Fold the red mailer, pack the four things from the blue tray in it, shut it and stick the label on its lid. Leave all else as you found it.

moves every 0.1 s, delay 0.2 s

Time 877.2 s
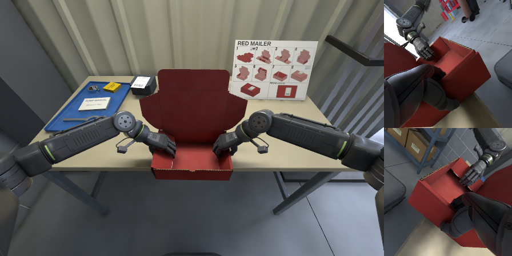C547 R530633333501600501400501500020t513525603i517557604m503557604r490557602l477557592e604575285 L470633334510600499401510506050t513487605i517421605m503428605r489423602l477422591e395581284 E500547

R504505499500500507500
R503505499500500505500t504529486i500479493m501491497r500494498
hold
hold
hold
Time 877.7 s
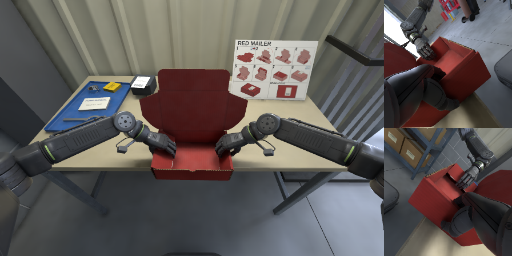C547 R531633333489599502401489499017t513529602i517558605m504559605r489558602l477557592e607577281 L470633334510600499401510506050t513487605i517421605m503428605r489423602l477422591e395581284 E500547

R500504499
Rt504525488m500492497r501495499
hold
hold
Rr500495499
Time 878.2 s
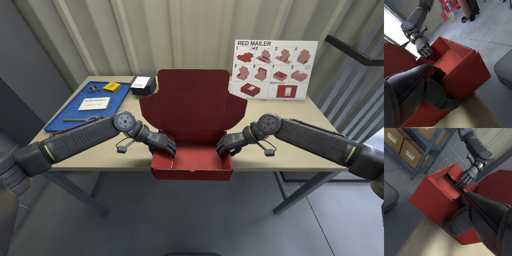C547 R531633333488599502401488499012t513531601i517555605m504556604r489556601l477557592e607577281 L470633334510600499401510506050t513487605i517421605m503428605r489423602l477422591e394581284 E500547

R499504499500500501500
R499503499500500502500
R498502499500500504500
R498501499500500505500m500496498r501495499
R498501499500500505500t504526486i500481493m500492498l500495500 Lt500481497i501520500m501505499r500505501l499501500
